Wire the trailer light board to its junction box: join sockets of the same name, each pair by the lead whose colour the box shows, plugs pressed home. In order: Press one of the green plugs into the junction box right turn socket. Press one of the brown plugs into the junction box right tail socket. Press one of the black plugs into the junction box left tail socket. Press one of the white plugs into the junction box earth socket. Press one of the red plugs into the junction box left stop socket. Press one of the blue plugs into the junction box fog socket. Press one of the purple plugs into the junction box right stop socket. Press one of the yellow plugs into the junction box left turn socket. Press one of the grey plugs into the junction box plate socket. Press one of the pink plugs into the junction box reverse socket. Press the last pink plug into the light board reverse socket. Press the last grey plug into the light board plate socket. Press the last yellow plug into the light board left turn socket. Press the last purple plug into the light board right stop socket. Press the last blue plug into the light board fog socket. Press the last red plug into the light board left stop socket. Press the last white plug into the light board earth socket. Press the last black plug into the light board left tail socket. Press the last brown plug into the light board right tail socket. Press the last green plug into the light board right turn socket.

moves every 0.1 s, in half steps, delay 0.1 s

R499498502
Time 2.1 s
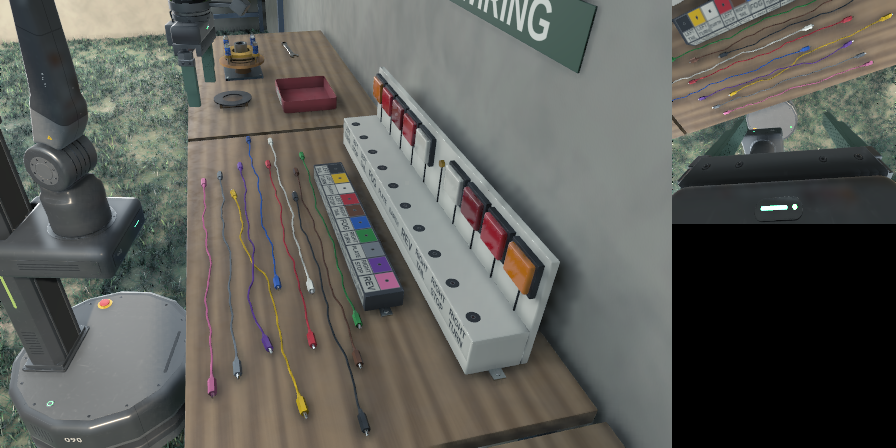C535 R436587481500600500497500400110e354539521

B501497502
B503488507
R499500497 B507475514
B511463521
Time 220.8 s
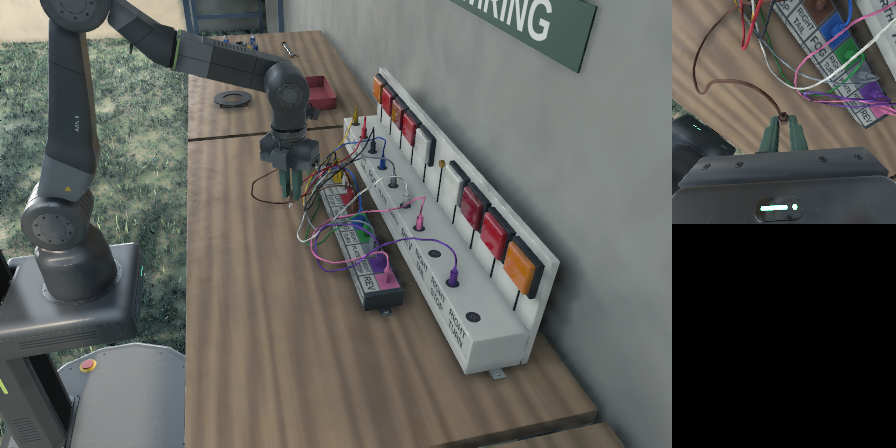C535 R477642480501600503591500459013e393544478

R609472456529496488500
R610478459529496488500
R611482461527494487500
R613482462527494487500
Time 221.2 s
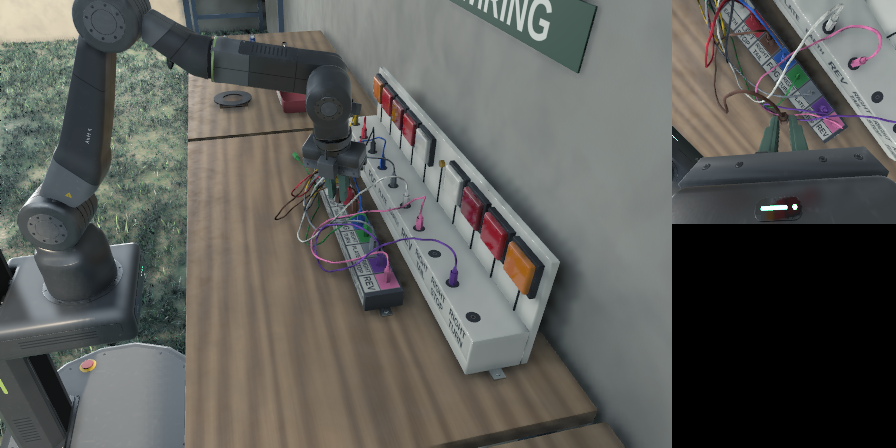C535 R502636470509597524593501462013e409551471

R613484462529496488500
R611488461529496488500
R605510463529496488500
R597538465528496490500
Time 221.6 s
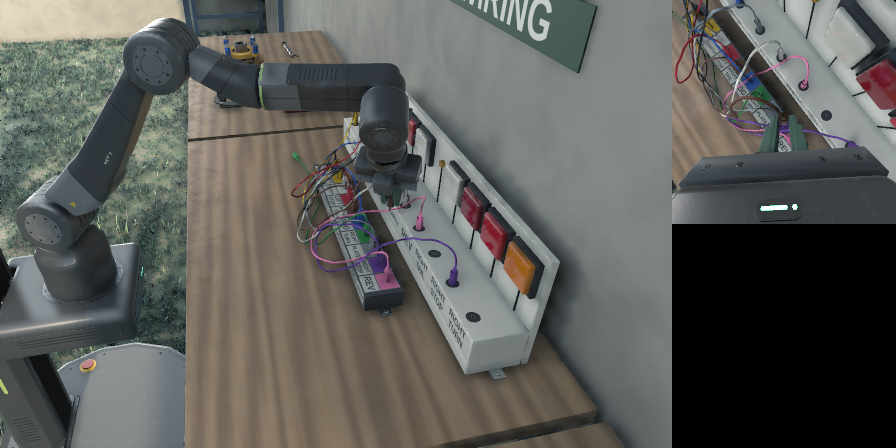C535 R527633461515589544594501467013e429566461

R579566469523496490500
R560578475518498491500
R532566487512500495500
R508546497
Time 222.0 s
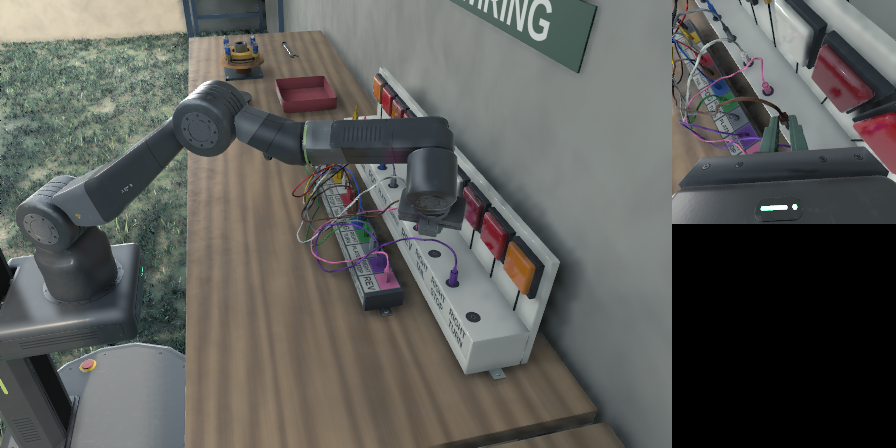C535 R544644454518579558595500470013e446588451

R498522504
R498508504
hold
hold
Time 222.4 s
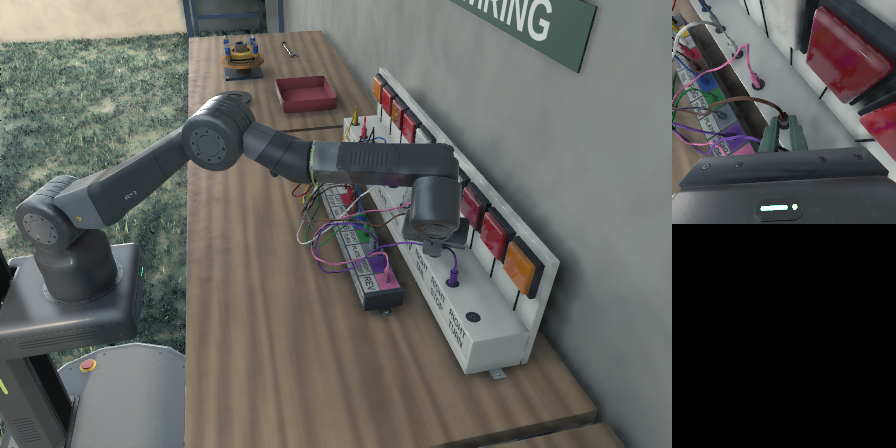C535 R547653453520577561595500470013e448591450

R497498501
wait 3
R498498504
R497498505
hold
hold
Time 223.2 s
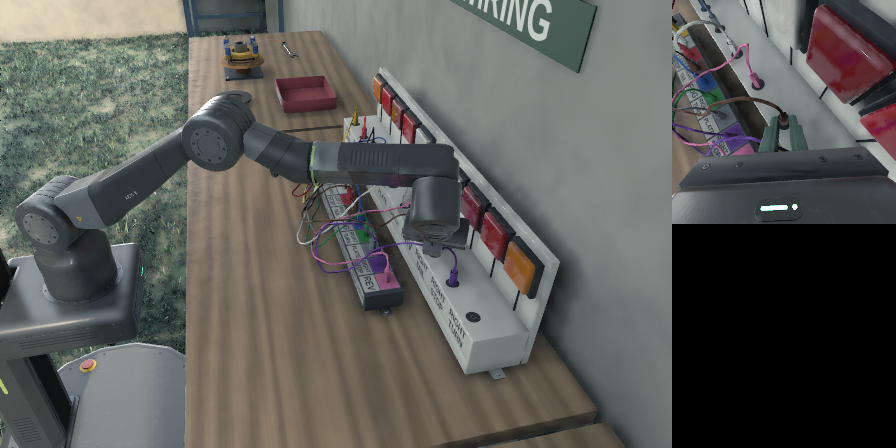C535 R547653454520577561595500470013e448591450

hold
R497502501
R497510501
R497514501
R499516502
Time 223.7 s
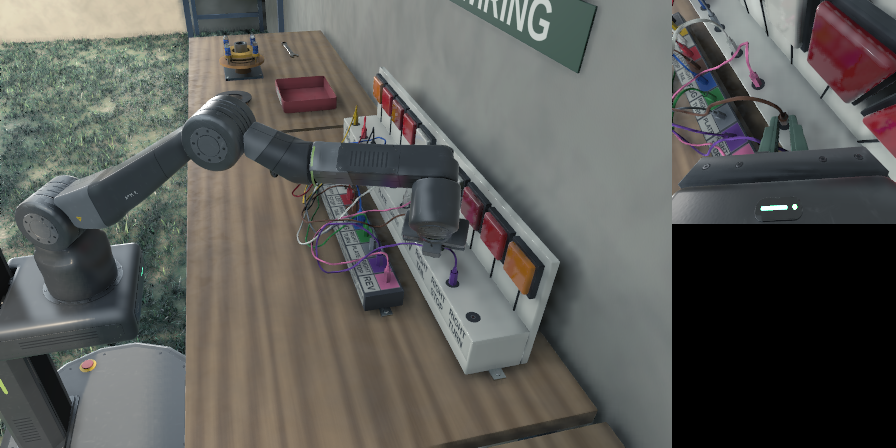C535 R546654454520577561595500470013e448592450

R497516501
R497520501
R497526501
R497526501
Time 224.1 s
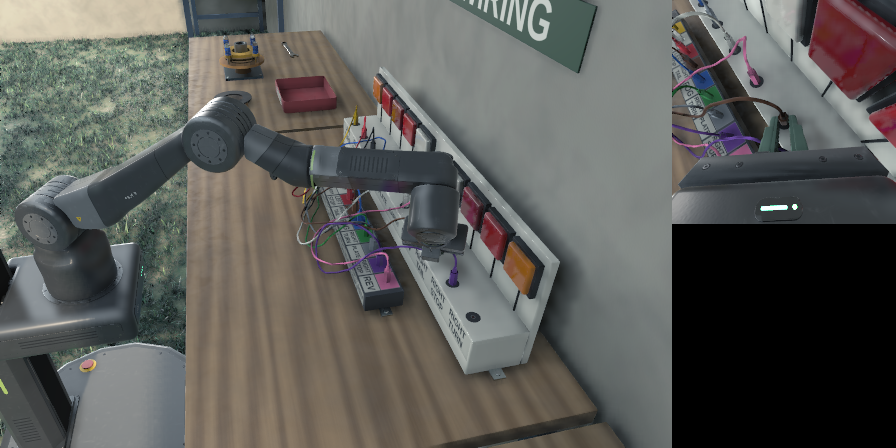C535 R547657454520576562595499470013e448592450

R497516501
R497508501
R497500501
R497494501496500503500
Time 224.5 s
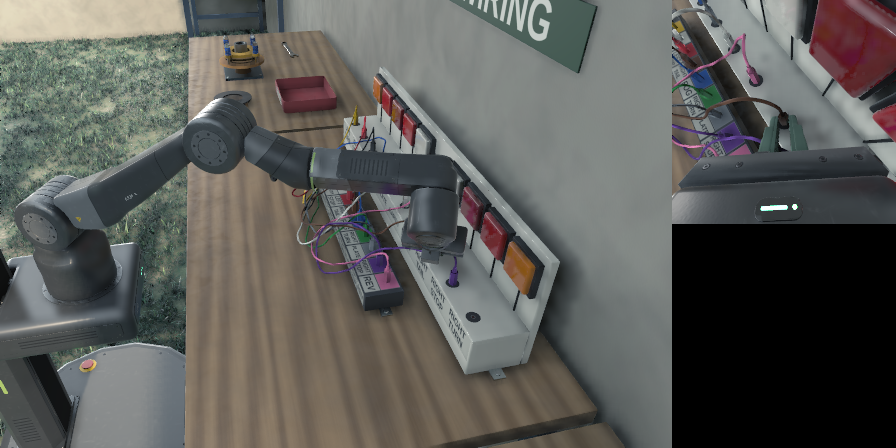C535 R547657454520576562595499470013e449593450

R497492501
hold
hold
R497496501
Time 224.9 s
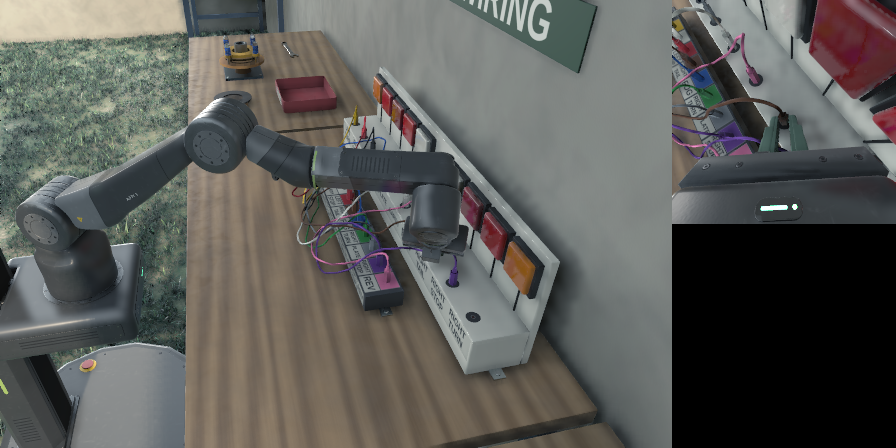C535 R547657454519577561595500470013e449593450

hold
hold
hold
R497496501500500500511
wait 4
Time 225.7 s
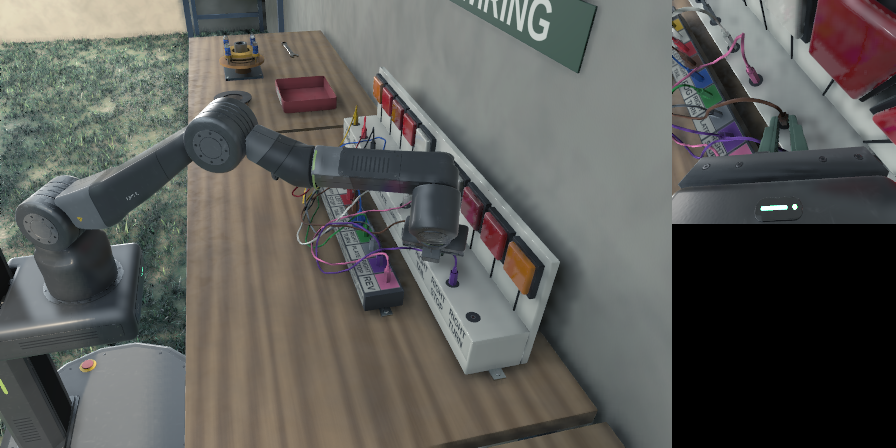C535 R547657454519577560595500470023e449592450

hold
R496494498500502500500
R494474490497506501500
R486450484493510501500
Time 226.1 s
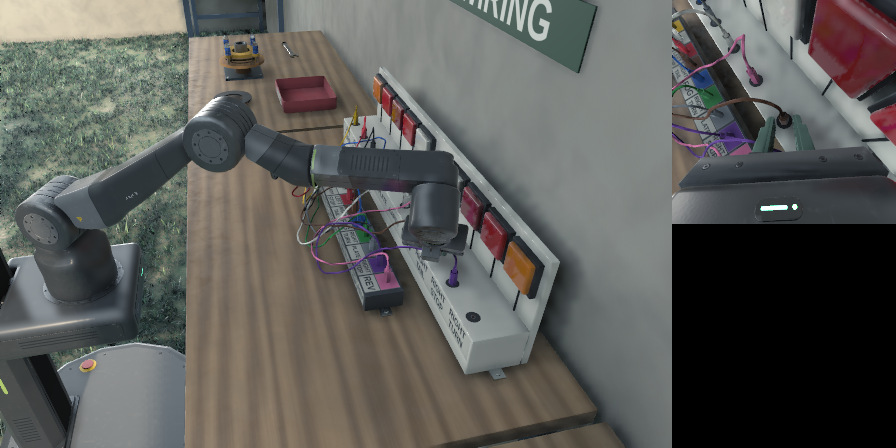C535 R546656453520577560595500468024e448592450

R472430485489518503500
R456424502485528508500
R438430533478538511500
R426446563476542515500
